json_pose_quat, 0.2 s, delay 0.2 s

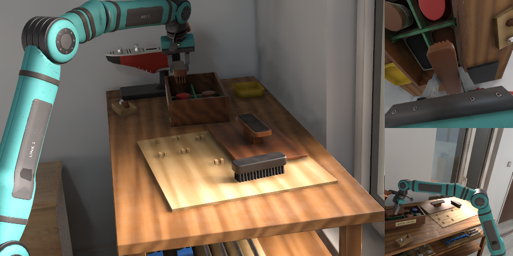R 899 305 936, 17 26 -95, -85 53 -1, 44. Base. Camera -364 -1482 1472, 56 76 -33, 79 -61 -7
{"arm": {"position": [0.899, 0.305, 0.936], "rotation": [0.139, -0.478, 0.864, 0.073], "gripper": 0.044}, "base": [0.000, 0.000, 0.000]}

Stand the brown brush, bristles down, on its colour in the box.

{"arm": {"position": [0.899, 0.304, 0.909], "gripper": 0.036}}
